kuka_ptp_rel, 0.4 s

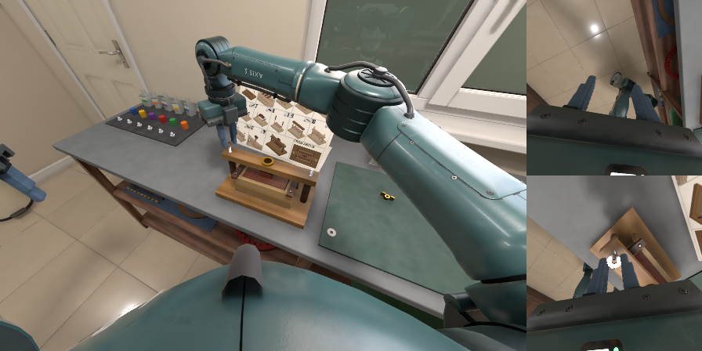R joints 96 -7 -88 48 -86 95 23, 543 60 179, 0 1 -100, 53 -85 -1, 21. L joints 140 91 -120 116 -81 109 52, 328 429 218, -1 -1 -100, 42 -91 0, 60. Torso joints 349. Base. Camera 109 -6 478, 69 -6 -72, -8 -100 0

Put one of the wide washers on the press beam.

R: PTP_REL {A1 -0.90, A2 0.18, A3 -0.45, A4 0.53, A5 -0.41, A6 -0.87, A7 0.26}
R: GRIP(0.3)
